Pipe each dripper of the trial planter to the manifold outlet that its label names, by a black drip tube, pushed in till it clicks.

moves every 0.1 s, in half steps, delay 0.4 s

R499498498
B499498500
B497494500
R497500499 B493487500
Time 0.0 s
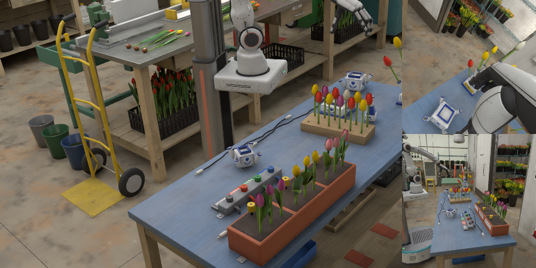C528 R659673799500600500589500455137t521485675i530648677m506649678r482650673l460647646e527583814

B490480500
B486474500
B483468500
B481463500
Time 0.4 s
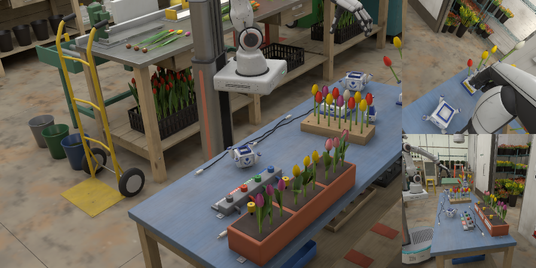C528 R658673798500600500589500455137t521485675i530648677m506649678r482650673l460647646e526583813

B478458500
B476453501
B473449501
B471445500
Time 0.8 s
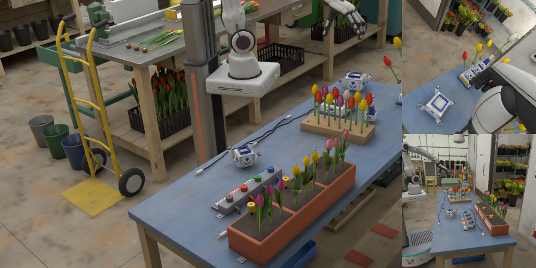C528 R647673790500600500589500455137t521485675i530648677m506649678r482650673l460647646e516583806

B470443500
B469440500
B468437500
B467437500
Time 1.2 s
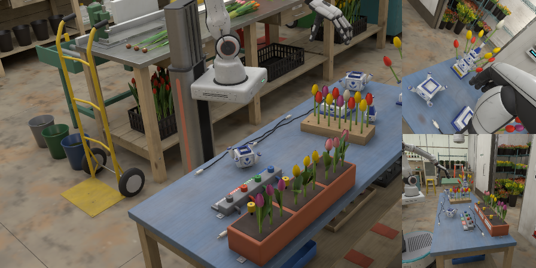C528 R627673776500600500589500455137t521485675i530648677m506649678r482650673l460647646e498583792

B467436501
B467436501
B467437500
B469440500
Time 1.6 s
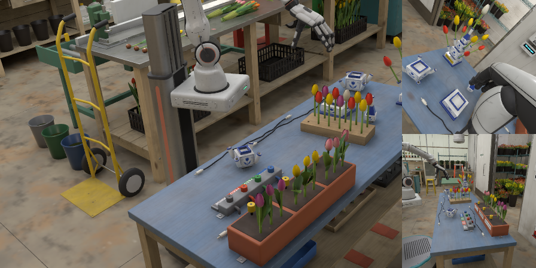C528 R603673759500600500589500455137t521485675i530648677m506649678r482650673l460647646e475583775

B469441500
B471443500
B473448500
B475451501
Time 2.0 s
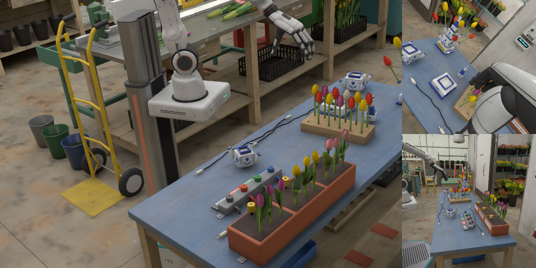C528 R578672741500600500589500455137t521484675i530648677m506649678r482650673l460647646e449583757

B477456500
B479461500
B482467500
B485472500
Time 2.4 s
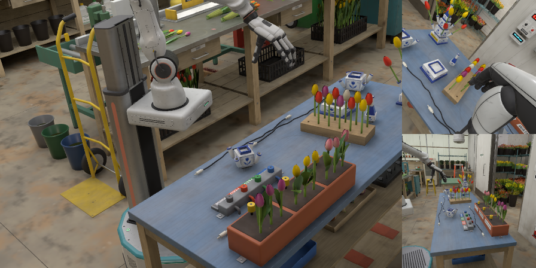C528 R556672724500600500589500455137t521484675i530648677m506649678r482650673l460647646e427583740

B489478500
B492484500
B495491500
hold
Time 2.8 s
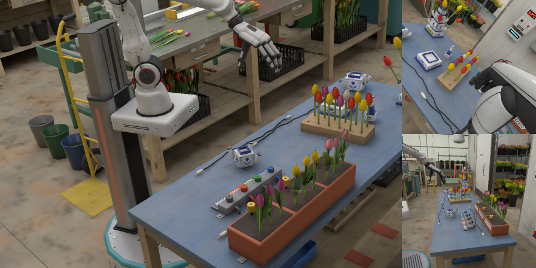C528 R541672714500600500589500455137t521484675i530648677m506649678r482650673l460647646e411583728

hold
hold
hold
hold
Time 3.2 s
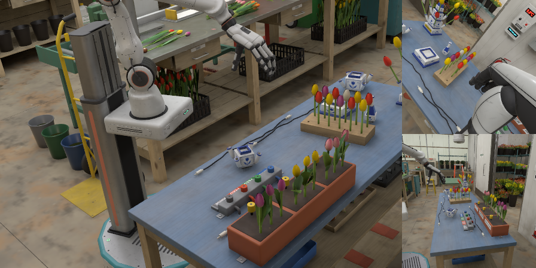C528 R536672710500600500589500455137t521484675i530648677m506649678r482650673l460647646e404583723

hold
Ri498500500m500486500r500495501
Ri495500500m500451489r500467498l501482507
Ri493500499m502424457r502420471l506440504
Ri494500499m503436437r503420436l510414471
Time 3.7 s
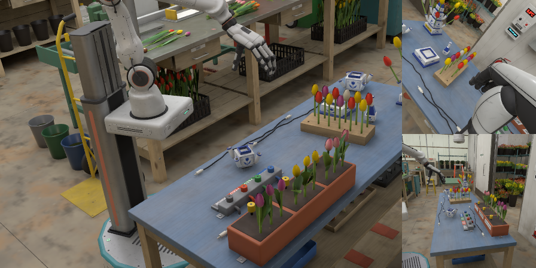C528 R536673710500600500589500455137t521484675i530648677m506649678r482650673l460647646e404583724

Rm504470451r502454431l507436436
Rm501493478r501489461l503475443
Rm500498491r501499489l500500471
Rm500500493r501500497l500502493
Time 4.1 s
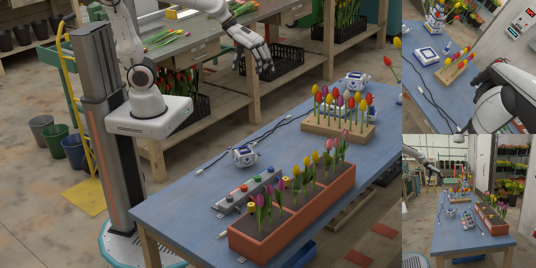C528 R536673710500600500589500455107t521485675i523648676m506578647r484582655l465599653e404583724

Rm500500495r501500497l501501496
R501500497t500504501i500489502r500501495
R507502489500504500500t500509501i500483502
R515504478501508502500t500512501i500483501
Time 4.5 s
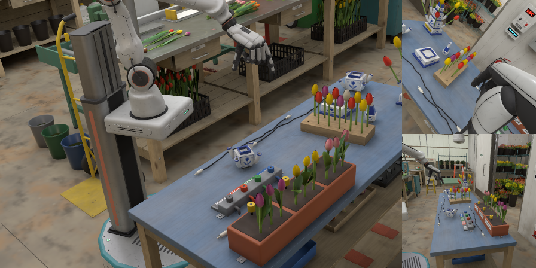C528 R536673710500600500589500455100t521484675i521648676m509562609r486556600l469555587e404583723

R523508468501514502500t500513500i500487500
R532512456501518502500t500512500i500487500
R542516445501522502500t500512500i500487500
R548518435500524500500t500513500i500487495
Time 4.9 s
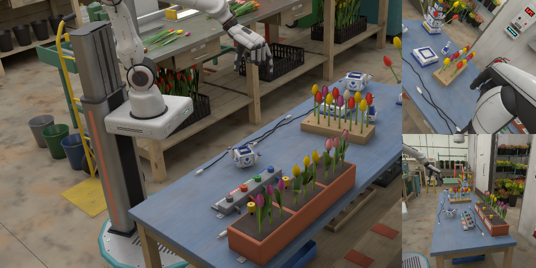C528 R537673708499600500589500454085t522492677i521633678m509562605r486557595l470555585e405583724

R550520431500526500500t500512500i500488487
R552520430500526500500t500510499i502488480
R552522430499526498500t500509494i502490485
R551522429498526497500t500510486i502490493
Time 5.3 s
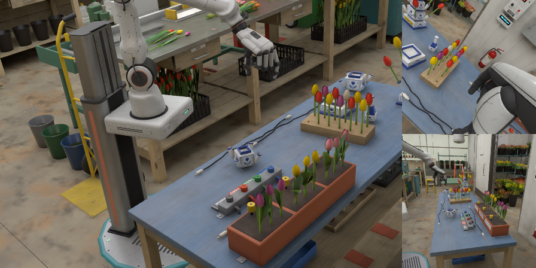C528 R545676698497600502581503441060t522508677i522616678m509562605r486557594l470555585e416581723

R550522427499528494500t500509484i501490499
R550524427499528494500i500495500
R549524430499526494500t501507492i500496500
R549524430499524494500t502511495
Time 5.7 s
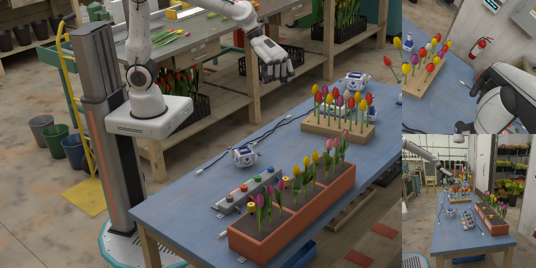C528 R556681683497600504568504427037t522523673i524599657m509562605r486557594l470555585e433582721

R547526431498524492500t502510497
R546530429497526490500t501507499
R546532432497526490500t500502500
R546534432497524490500t500501500
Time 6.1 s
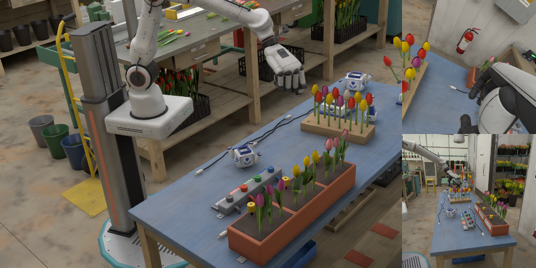C528 R568687667501600505552503415022t523533657i524591657m509562605r486557594l470555585e449586716

R543540435497522490500t500498499i500498499
R539548440495522491500t501504498i501493497m500500498r500500497l500500498
R533558446495520491500t500502500i500499500m500501500r500500499l501500500
R528570456495516491500t501506499i501496499m500500499r500500498l500500499
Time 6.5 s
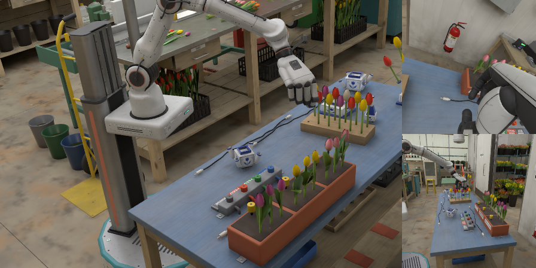C528 R579694652507600503535501406013t524542655i524591657m509561605r486557594l470555585e463593710

R519580473496510493500t500500501i500502501m500500502r500500501l500500501
R511586487497506495500
R502582496
R498576501
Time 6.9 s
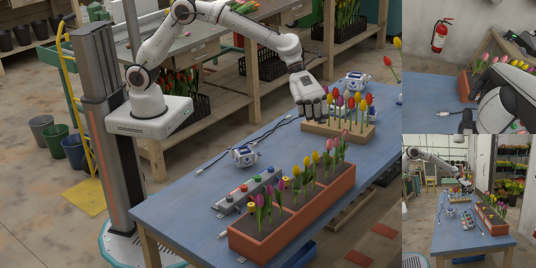C528 R587706639512599500520498402010t524544654i525588656m509562604r486557593l470555584e476603704

R499566503
R498552501
R498538501
R497526502
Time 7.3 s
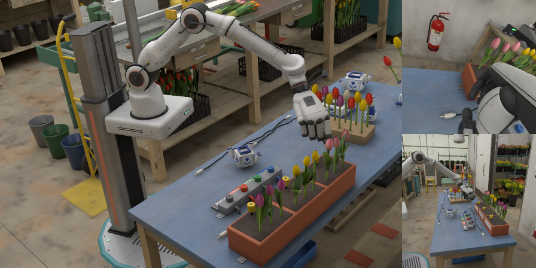C528 R589724636514599499516496401010t524544655i525589656m509561606r486557594l470555584e484612700

R498510501
hold
hold
hold
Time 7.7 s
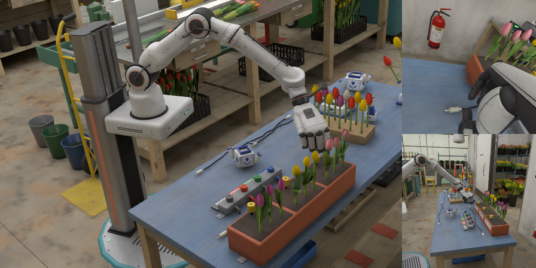C528 R589735636514599498516496401010t524544655i525589656m509561606r486557594l470555584e488617699

hold
hold
R496496500
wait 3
R510526501
R521552504500498500500
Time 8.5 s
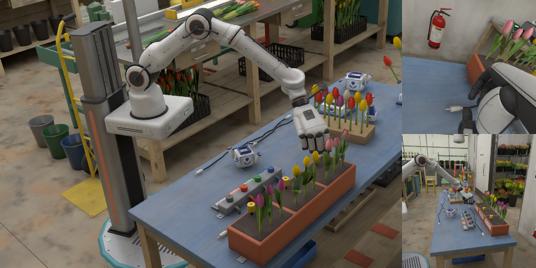C528 R589736636514599498516496401010t524544655i525589656m509561606r486557594l470555584e488617699

R518554503
R508532502
R501520502
R498518501
R500512500
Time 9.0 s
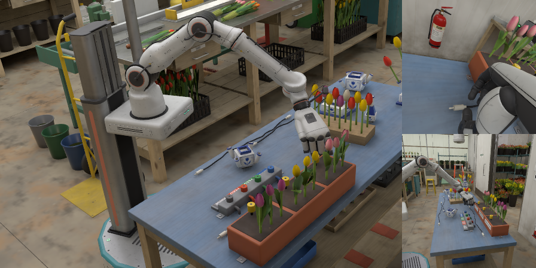C528 R591741636514599498517496402010t524544655i525589656m509561606r486557594l470555584e491622698

hold
Rt501499502
hold
R497508499t501502502i500498500
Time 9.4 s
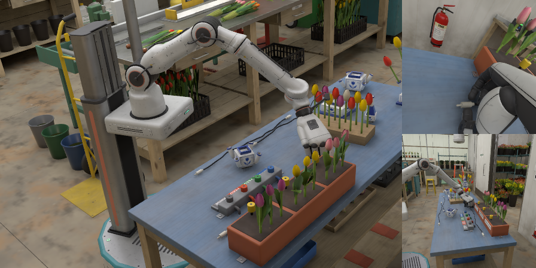C528 R593747637514599498517496402010t524544654i525589656m509561606r486557594l470555584e493625698

R497504499t501504501i500495500
R497500499
Ri500495500
Rt500502501i500495500
Rt500502501i500495500
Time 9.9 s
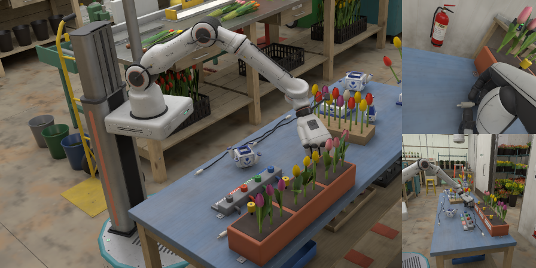C528 R593747637514599499518496402010t523545653i525589656m509561606r486557594l470555584e493626698

Rt501503499i501496498m500500499
Rt502513494i503487492m500500496r500501497l500501497
Rt503523487i505478485m500499495r500500496l501501496
Rt503524487i504478486m500500495r500500496
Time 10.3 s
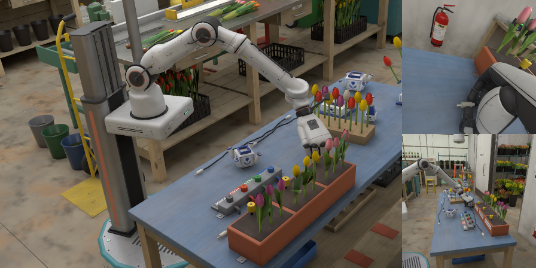C528 R593747637514599499517496402003t524548654i525583657m509561606r486557594l470555584e493625698

R497496499t503525487i505477486m500500495r500500496l501501497
R497488499t502523488i504478487m500500495r500500496l501501497
R497480499t502519491i504481490m500500496r500501496l500501497
R498468501t501515493i503485492m500500496r500501496l500501497
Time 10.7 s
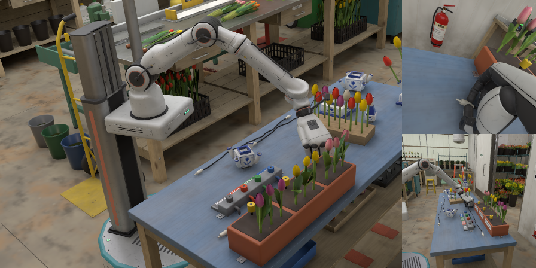C528 R593747637514599498517496402000t525552652i527579654m509561602r486557591l470556582e493626698

R498464501t501510495i502489494m500500496r500501496l500501497
R498472501i502490494m500500496r499501496l500501497
Rm500501497r499501496l500501497
hold
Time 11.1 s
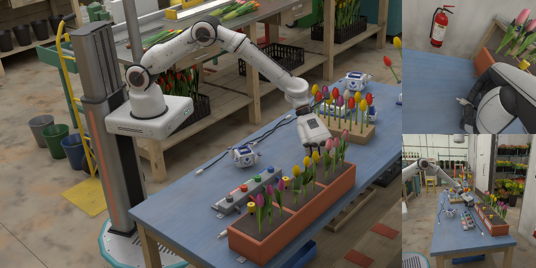C528 R593745637514599498517496402000t525553653i526578655m509561595r486557586l470558578e493624698

Rm500502499r500502498
R499494498
R497476499
R495452499
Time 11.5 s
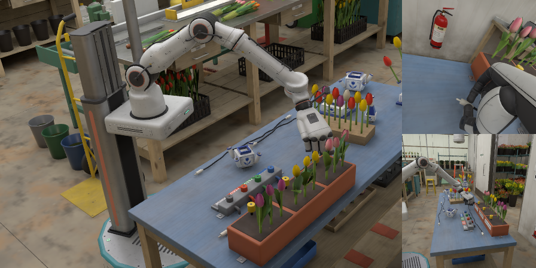C528 R593740637514599498517496402000t525553653i526579656m509562590r486559581l469559573e491622699

R482420492498502504500t501511495i503488494r499501500
R462402483495502507500
R443394473494502513500t501513494i502487493
R427392466493504516500t501516492i501484491
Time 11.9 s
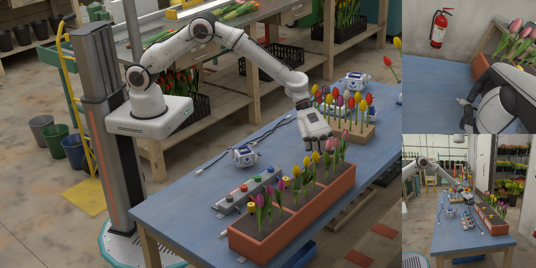C528 R593739637514599498517496402000t525553653i526579656m509563589r486560579l469559572e491621699

R418394462491504517500t502519490i502482489
R414398460492506518500t503521488i505480487
R412400461492506518500t503524486i505477485
R411402462491504519500t503525485i505476484
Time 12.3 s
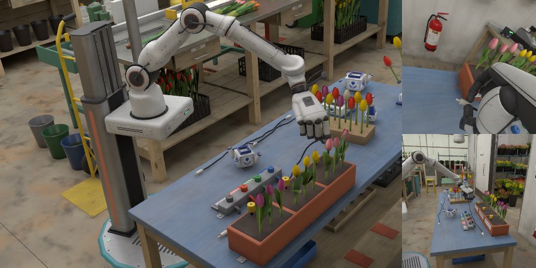C528 R585719633510599495516493402000t525552654i528578656m509563589r485561580l469559572e482610701

R407402464491504519500t504527485i506474484
R407404464491506519500
R407408464491506519500
R404406463491506519500
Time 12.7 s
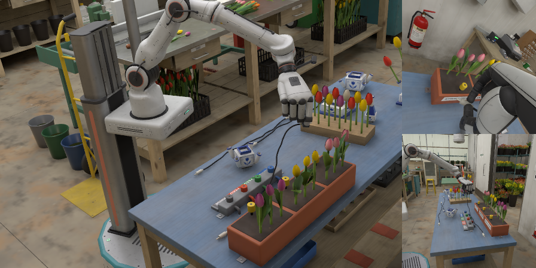C528 R567697625498599489514489402000t525553653i526578656m509563589r485561580l469559572e470599702

R403406464491506519500
R402410467491506519500
R402412467491506519500
R399408466491506519500
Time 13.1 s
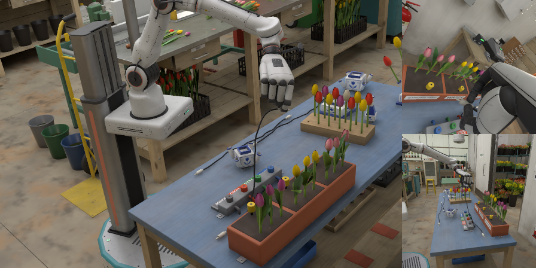C528 R547676617485597482512484402000t525553654i526578657m509563589r485561580l469559572e457591705

R399408466492506521500
R400412468490506522500
R399412471490506522500
R398414472488508523500
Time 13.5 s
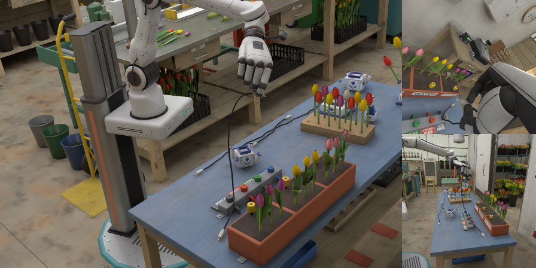C528 R525657610473593477511479403000t525553654i526578657m509563589r485561580l469559572e446586709

R398416472489508525500
R397418470489508529500
R402430467490508538500
R417452465492508546500
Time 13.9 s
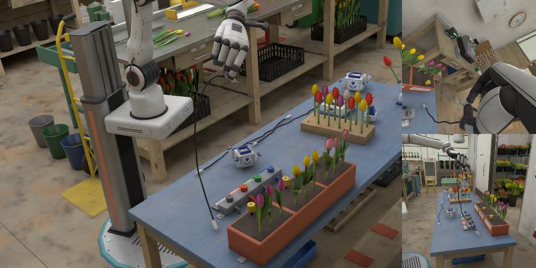C528 R503637603459587472511474404000t525553654i526578657m509563589r485561580l469559572e436583712

R476516470500504548500
R535580477507498547500
R574616487510492541500
R580618497509490532500t503526485i505476484m500501499r500501499
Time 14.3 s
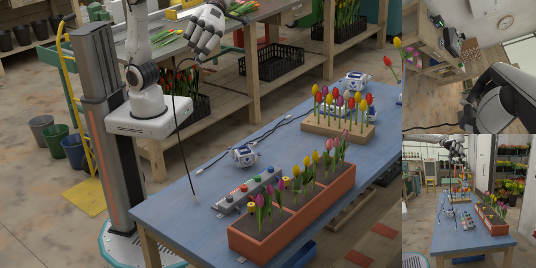C528 R480619597441574469512469405000t525553654i526578657m509563589r485561580l469559572e431582715

R578618503508490525500
R576618507506490522500t504527484i506474483
R577618508507488519500t503525485i505475484
R573618510506486518500t503526485
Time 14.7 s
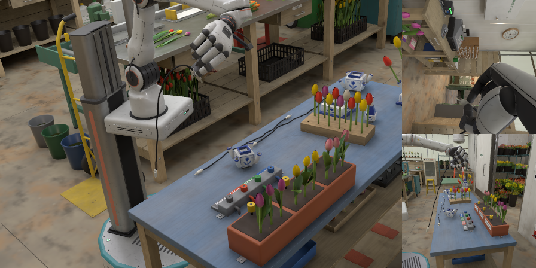C528 R483631592421553470521479405000t525553654i526578657m509563589r485561580l469559572e442586706

R572620511505486516500t504527483i506474482
R569620515504486514500
R564618514503484512500
R562620515503484512500
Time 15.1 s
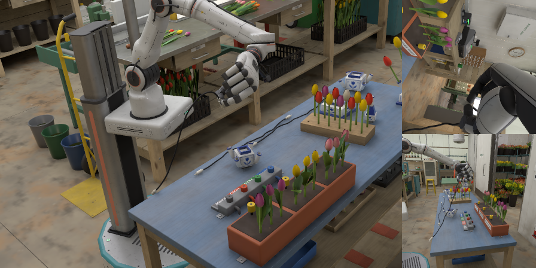C528 R500656593415540467531489406000t525553654i526578657m509564588r486561579l469559572e460594698

R548612511503486510500
R533600509503490505500
R515578505501494502500
R503556501
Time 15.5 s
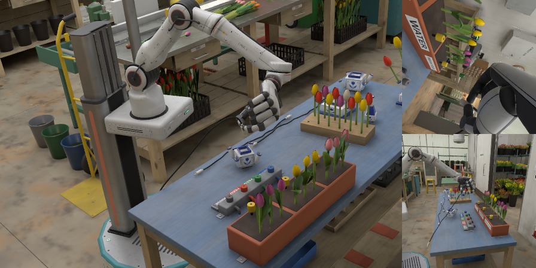C528 R515682595414530459541496409000t525553654i526578657m509564588r486561579l469559572e476607694

R497528499
hold
Rt503525486i505477485
Rt502521488i504480487r500501499l500501499
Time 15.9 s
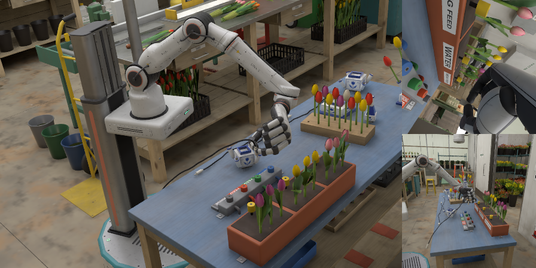C528 R524703596415525454548500412000t525553654i526578657m509564588r486561579l469559572e487620691

Rt501517491i503483491m500501498r500502497l500501498
Rt501513493i502487493r500501498
Rt501512493i499488493m500500499
Rm500499501r500499501l501499501
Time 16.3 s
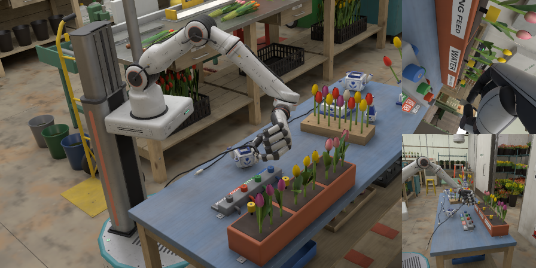C528 R524707596415526453548500412000t525553654i526578657m509564588r486561579l469559572e488622691

hold
hold
hold
hold
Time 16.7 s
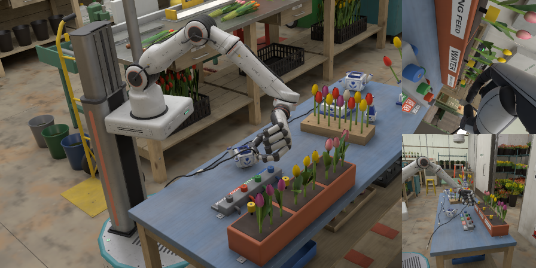C528 R524707596415526453548500412000t524552654i527578657m509565587r486562577l468560570e488621691

hold
hold
hold
hold
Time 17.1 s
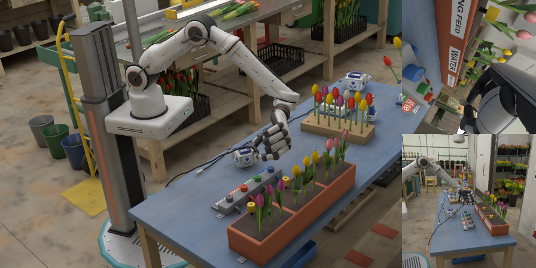C528 R524707596415526453548500412000t524552654i526578657m509564588r486561578l469560571e487621691

hold
hold
R497480499
R496458498
